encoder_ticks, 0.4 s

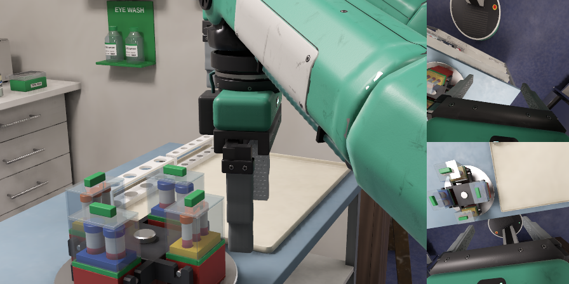R joints 125 38 -101 113 -62 88 90, 477 -128 1182, 2 1 -100, -29 -96 -2, 110. L joints 106 75 -81 133 -69 105 -118, 379 328 1133, 0 0 -100, 0 100 0, 110. Torso joints 641. Base. Camera 306 843 1354, 20 -94 -28, -98 -20 -2
3469,2478,895,3336,1347,3052,3067,110,3259,2897,1131,3561,1261,3244,700,110,641,0,0,2048

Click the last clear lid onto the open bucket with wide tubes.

done
